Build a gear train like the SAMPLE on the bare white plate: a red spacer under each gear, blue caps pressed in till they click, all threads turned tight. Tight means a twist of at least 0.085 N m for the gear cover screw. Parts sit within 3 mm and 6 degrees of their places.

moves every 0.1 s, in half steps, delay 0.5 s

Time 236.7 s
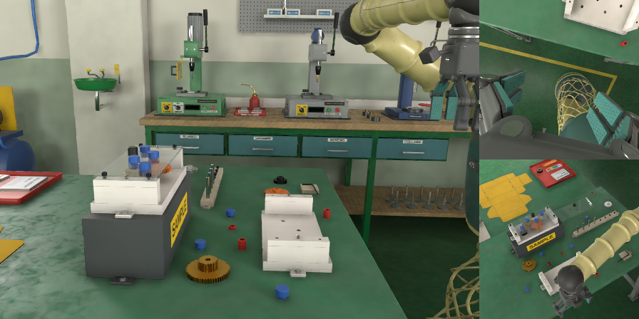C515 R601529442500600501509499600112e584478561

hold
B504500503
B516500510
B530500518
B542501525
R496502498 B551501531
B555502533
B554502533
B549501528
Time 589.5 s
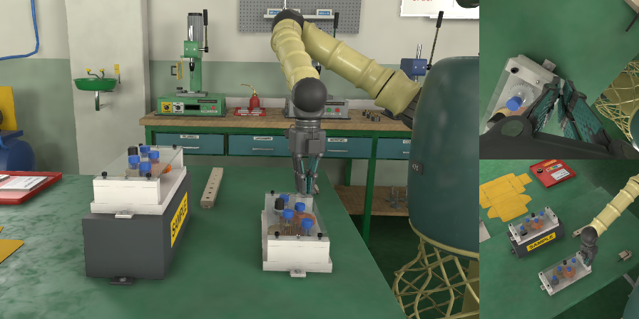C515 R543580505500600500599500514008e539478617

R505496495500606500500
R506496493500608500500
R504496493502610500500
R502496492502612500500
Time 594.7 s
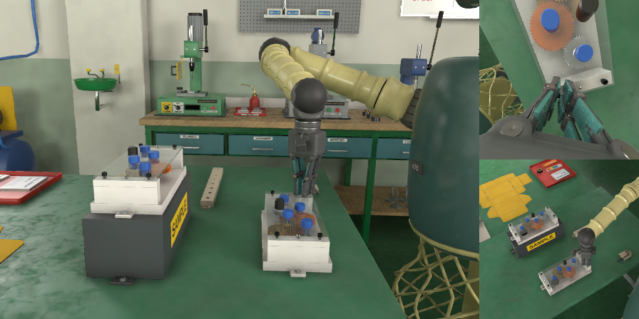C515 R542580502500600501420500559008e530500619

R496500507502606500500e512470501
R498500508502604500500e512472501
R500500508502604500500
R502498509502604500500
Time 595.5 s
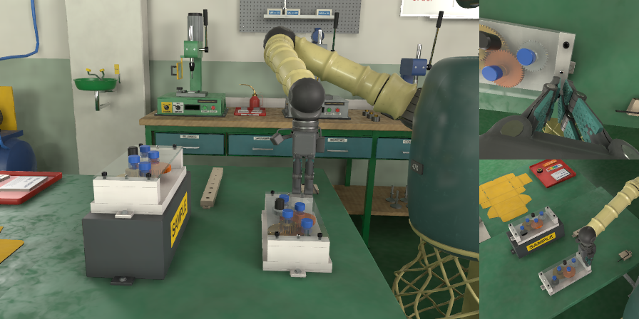C515 R541580504501600500537500593008e534489619

R507498504502604500500e520460486
R508498502502604500500
R508498500502606500500
R508498500502606500500
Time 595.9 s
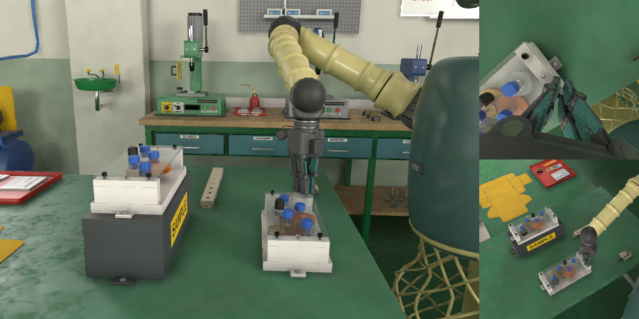C515 R543580505500600500592500540008e538481617

R509498498500606500500
R507498495500606500500
R505498495502606498500
R506496493502610498500
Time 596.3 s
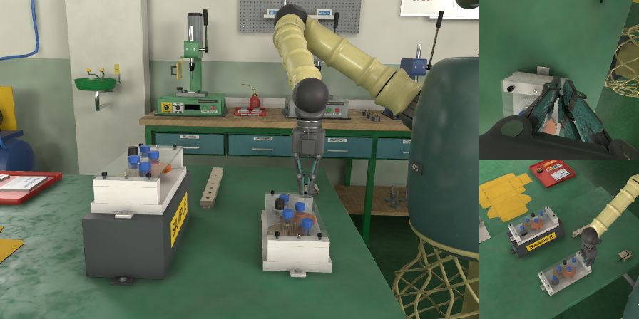C515 R544580505500600500596500472008e541474615

R504496493500612500500
R502496492500610500500
R500496492502610500500
R498496491502610500500
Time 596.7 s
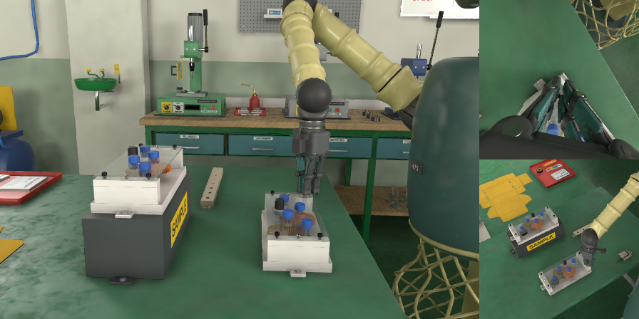C515 R545581504500600500546500411008e547462608

R497496493502596500500
R497496495500574502510
R498496498500544502508
R500496498502518500500
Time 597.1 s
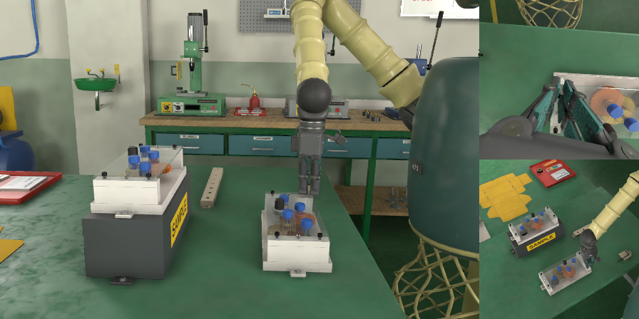C515 R545581503501600500464500407008e555450598

R500500500
hold
hold
R502500500500476500500
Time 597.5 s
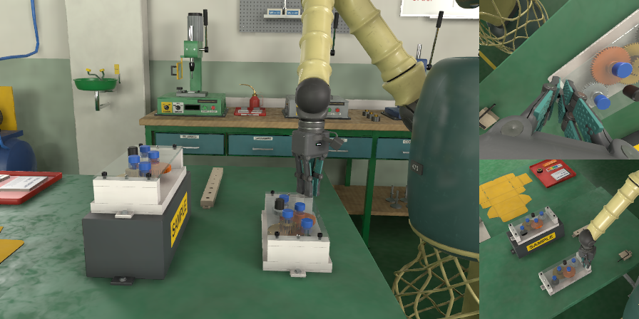C515 R545580501500600500415500448015e565440585

R504500501500450500500
R503502505500426500500
R505500507498408500500
R505500507498402500500
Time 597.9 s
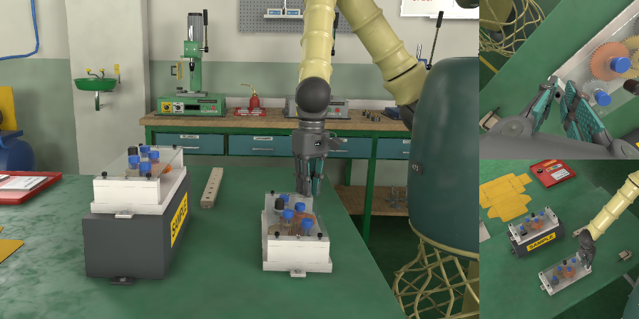C515 R545580501500600501413501452016e566438583

R503502507500402500500
R501502506500402500500
R499502506500404500500
R499502506500420500500
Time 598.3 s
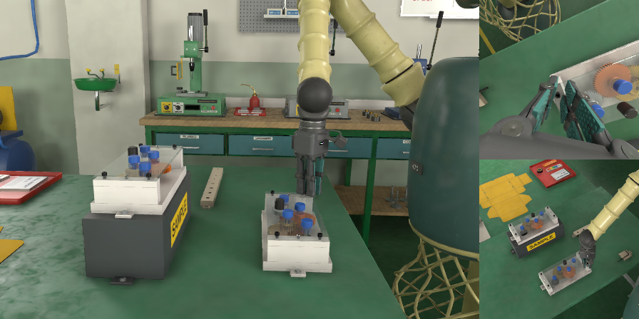C515 R545580502500600501442501419016e561443590

R499500504500442500484
R500500500500468500500
hold
hold
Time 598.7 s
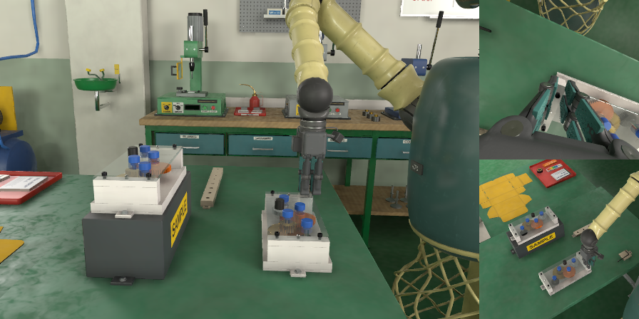C515 R546580504500600500514500401016e552455602

R500500500500504500500
R502500498500524500500
R503500497500548500500
R501500494500572500500
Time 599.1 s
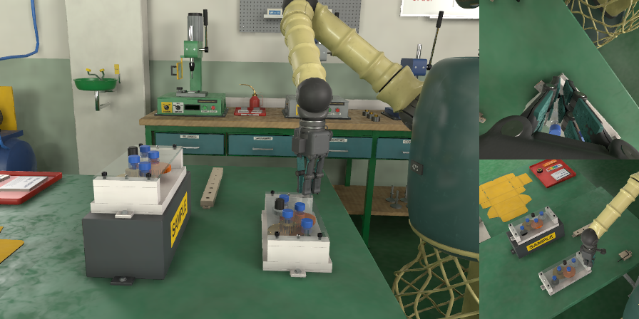C515 R545580504500600501549501413009e547462608

R499500494500592500500
R499500494502598500500
R497500493502600500500
R497498493502602500500
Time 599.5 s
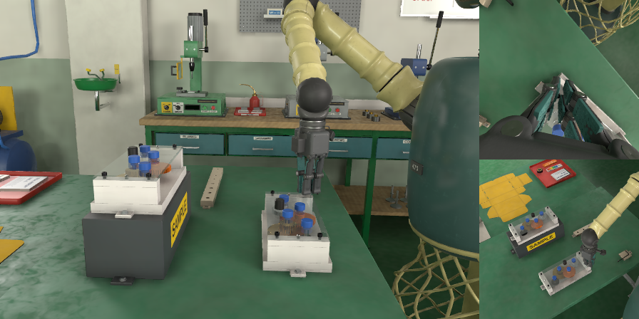C515 R546580504500600500532500405009e549459606

R495498495500598500500
R497498497500580500500
R497498497502560500510
R498498500502534500508
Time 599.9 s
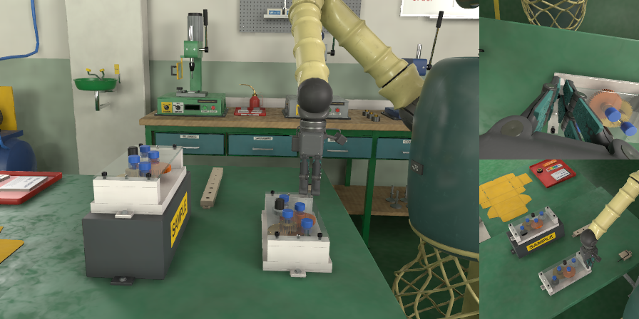C515 R546581503500600500471500404009e554452599

hold
hold
hold
hold
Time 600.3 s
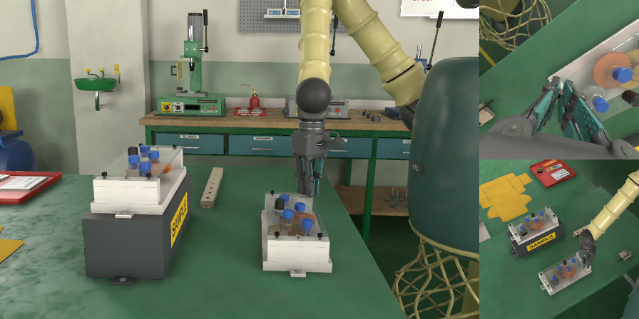C515 R545581501501600500418500443008e563441588

R500478498
R500452500
R500432502
R500420500
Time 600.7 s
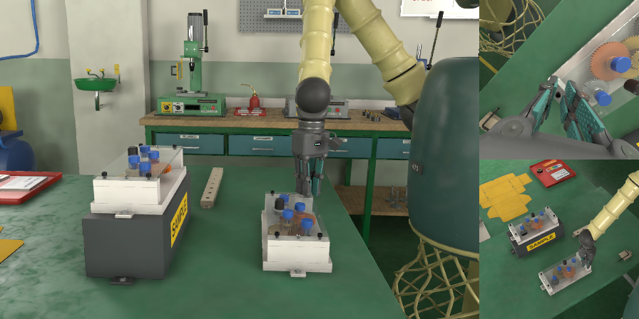C515 R545580502500600500413501452017e565439584

R500406498
R498396498
R500396500e517502561
R498400500e507510559
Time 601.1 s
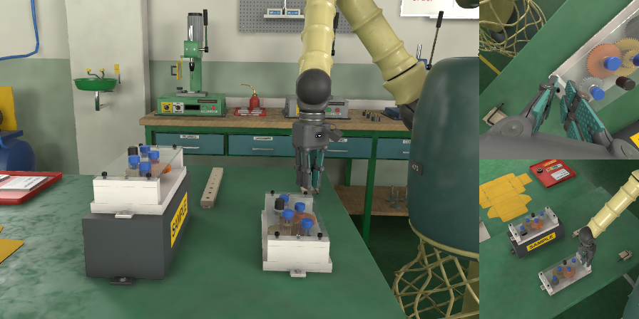C515 R545574502500600501413501451017e568438587

R496420501e500514545
R500442500e488518536
R500470498e487514520
Re493506505
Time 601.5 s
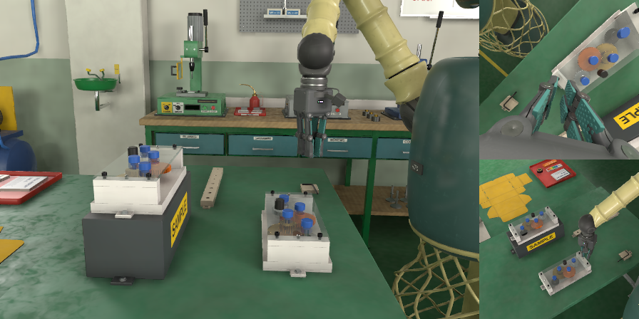C515 R545552501500600500413500451017e576434598

hold
hold
hold
R500500500 B493500497
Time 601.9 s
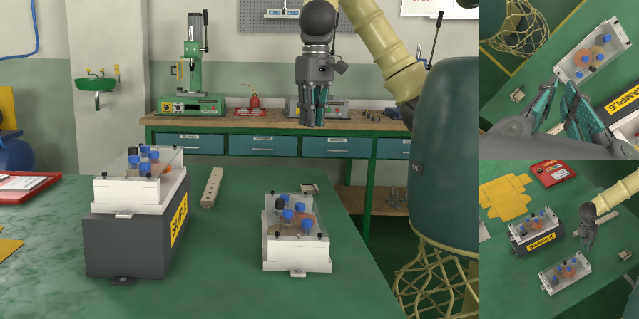C515 R545536502500600500413500451017e576437609

B479500492
B466500488
B455501483
B447501479
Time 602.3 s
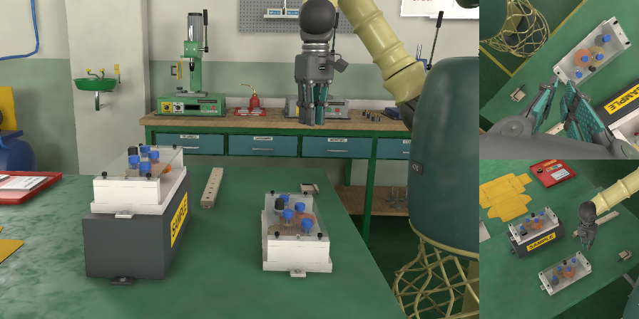C515 R545536501500600501413500451017e575437610

B444501480
B443501480
B447501481
B455501484
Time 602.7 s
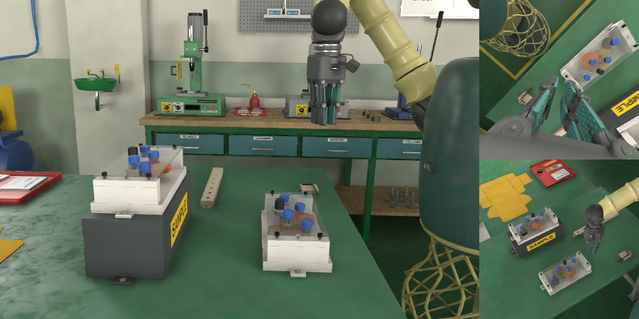C515 R555536506500600501411501453017e586438612

B465501488
B479500494
hold
hold
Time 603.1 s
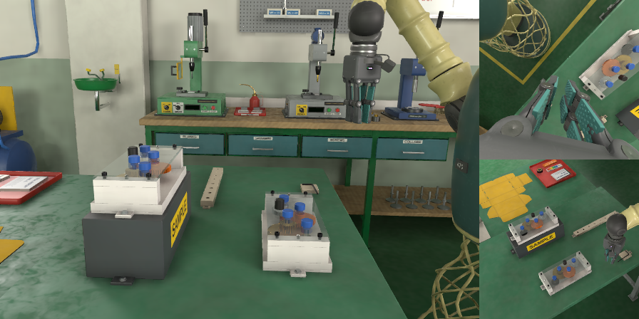C515 R579536514500600501409500459017e616437619

hold
hold
hold
hold
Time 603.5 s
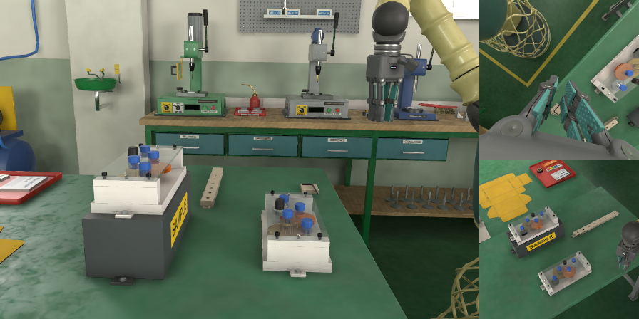C515 R592535518500600500407500462017e635437622

B500500500
hold
R496498500498498502500
R488500499496496504500
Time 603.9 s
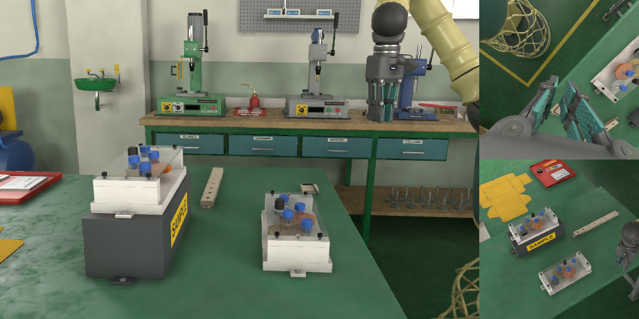C515 R592536518500600501407500462017e635437621

R480502500495496506500
R476502500493494509500
R470502499489492511500
R462500502487488513500
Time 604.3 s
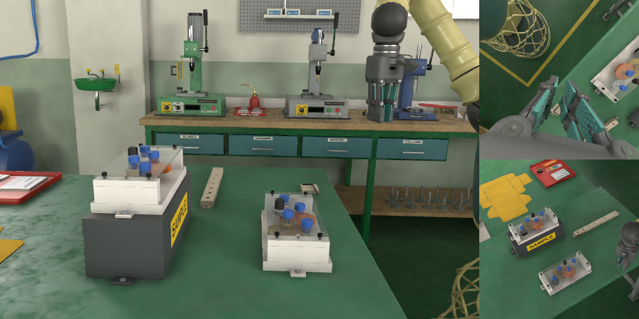C515 R591536518500600500408500462017e635437621

R453500503486486517500
R450498501486484521500
R446496499484482522500
R442492498483480526500
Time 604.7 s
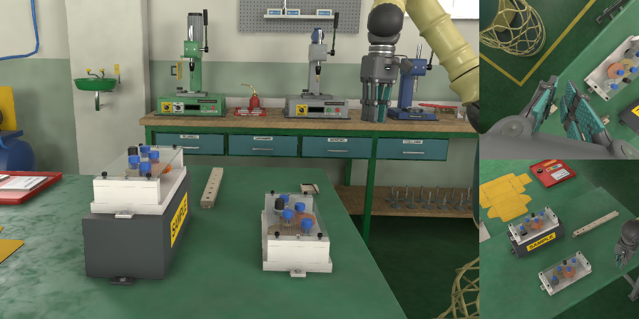C515 R587536518495600495409493458017e634439624

R442488500485476531500
R444484496487472533500
R444478492486470537500
R447472489488468541500
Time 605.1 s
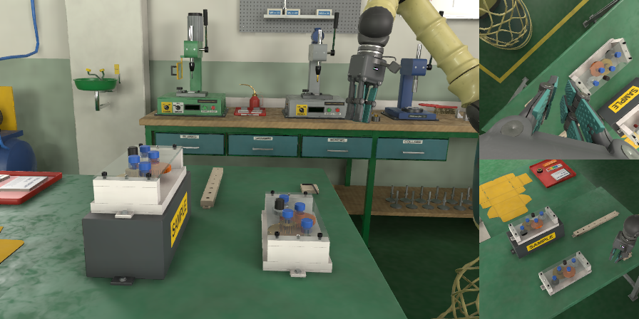C515 R576536518483597483417477449017e633443630

R455464485492464543500
R462456480493460548500
R470450475495458552500
R479444472499456554500
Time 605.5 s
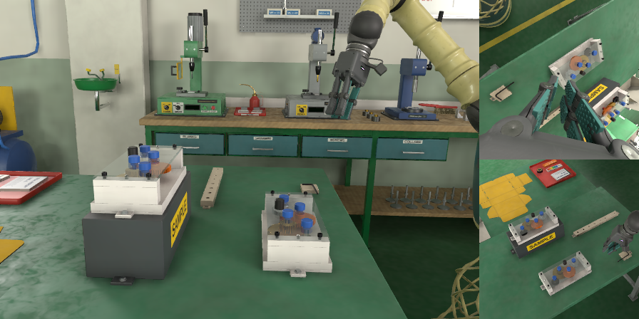C515 R563533517467589468436454439017e632449639

R489440467502454559500
R502436464502452561500
R512436463504450563500
R524436464506450565500
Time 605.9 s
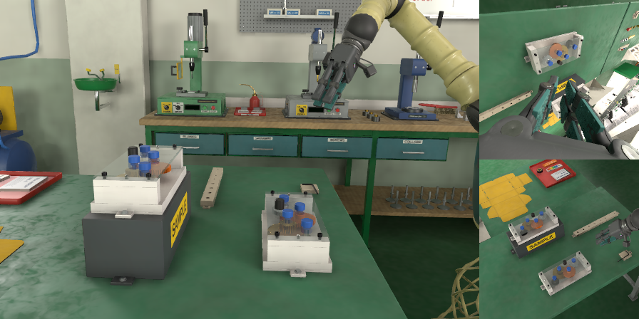C515 R553525513452572451474435429017e632454646

R534438465507448567500
R545442468509448569500e508514521
R555448471509448571500e504516522
R565456474509448571500e502518522
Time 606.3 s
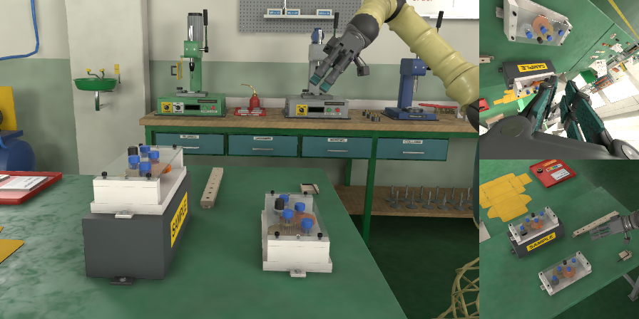C515 R552511506446550433530437428017e633456650

R570466479511448571500e502520522
R574476485513446574500e502518518
R573484491512446576500e500514516
R571498497514448576500e499512512
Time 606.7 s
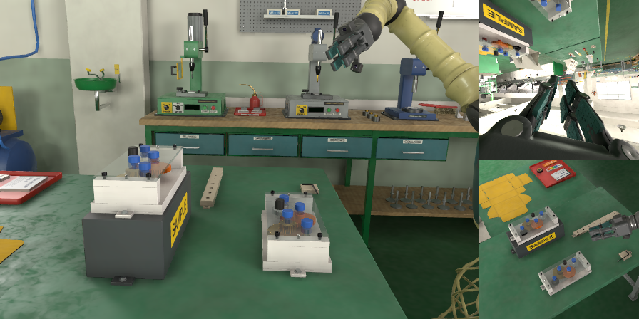C515 R560499499455529416579470447017e635458654

R564510500516448576500e497510506
R554522505517448574500
R543530510517448574500
R533538515519448574500
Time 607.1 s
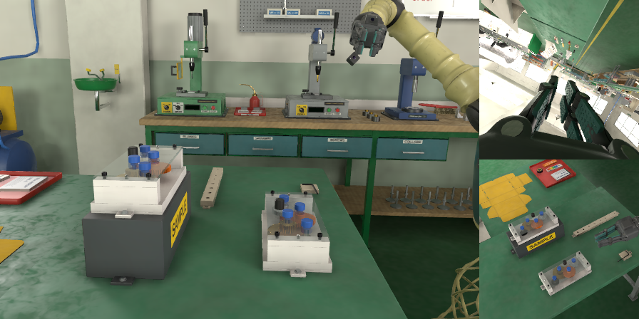C515 R575492495478519404595524483017e636462658

R524546521521448574500
R513550527521448570500
R503554532521448566500
R492556539524448563500e485498486
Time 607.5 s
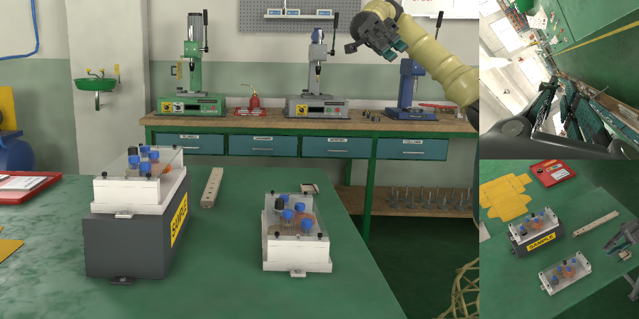C515 R588495496504525403565573521017e636464660

R485556545524450559500e485498486
R479554548525450555500e487496487
R475550552527452551500e489494485
R470546553527454547500e491494485
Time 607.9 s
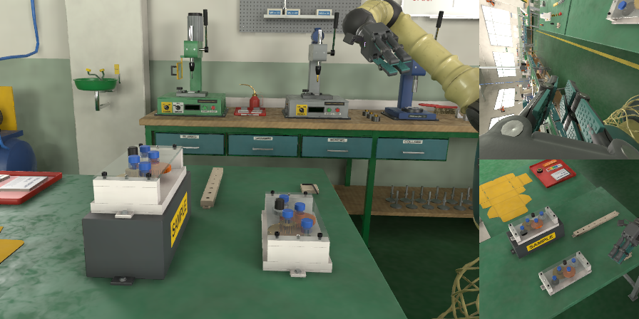C515 R593505502520546413505588548017e634464659

R464542555528456541500e491494485
R462536556528458537500e489494485
R460530556529460533500e491494487
R460524556527462529500e493494487
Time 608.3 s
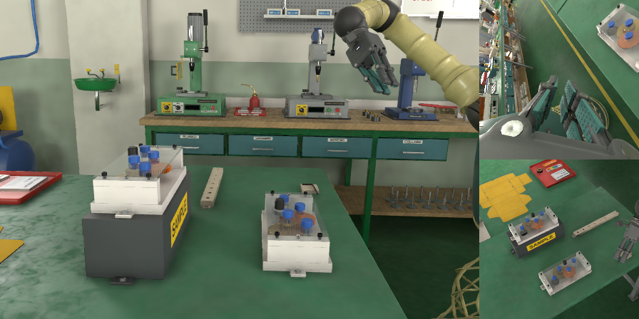C515 R588518514524572435444565552017e631464656

R460520554526464525500e493494487
R463516551526468523500e493494489
R465512547526472521500e493496489
R468508543524476517500e495496489
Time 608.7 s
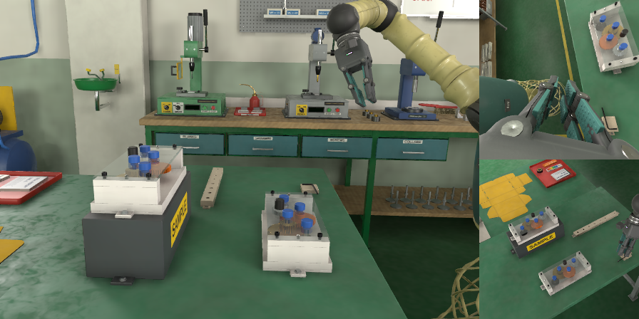C515 R581526525519587455417539540017e629464655

R470504539521478514500e495496489
R473502533519480512500e495496491
R477500528517484510500e495496491
R479498524515488508500e497496494
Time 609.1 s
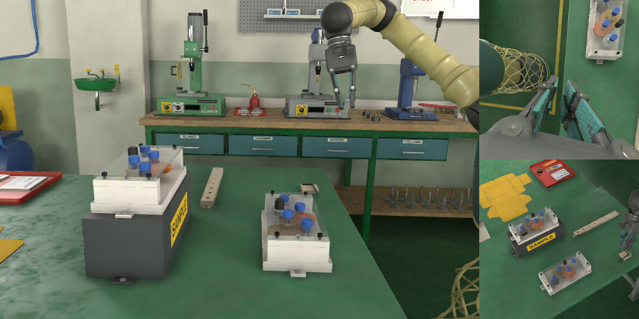C515 R572530537511597476404516522017e627464653

R484498518512490505500e499496494
R489498513508492505500e498498496
R493498509506496503500e498498498
R498498504504498502500e500498498
